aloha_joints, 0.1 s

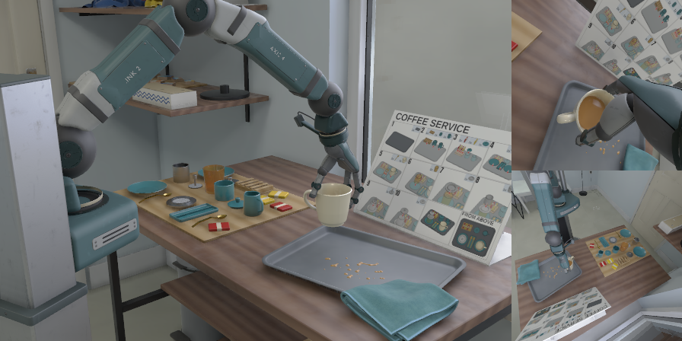R joints 35 41 88 36 0, 541 -317 127, -31 21 -93, 76 -53 -38, 85, tips 15 -3 124, 21 99 126, 4 96 126. Torso joints 623. Base. Camera -651 -814 586, 83 48 -29, 50 -87 -2
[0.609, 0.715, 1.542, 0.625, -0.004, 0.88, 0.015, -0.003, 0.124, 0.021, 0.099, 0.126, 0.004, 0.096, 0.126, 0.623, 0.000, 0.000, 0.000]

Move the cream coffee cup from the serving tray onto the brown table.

[0.607, 0.719, 1.534, 0.630, -0.002, 0.72, 0.017, 0.036, 0.122, 0.020, 0.083, 0.129, 0.004, 0.085, 0.125, 0.623, 0.004, 0.000, -0.002]
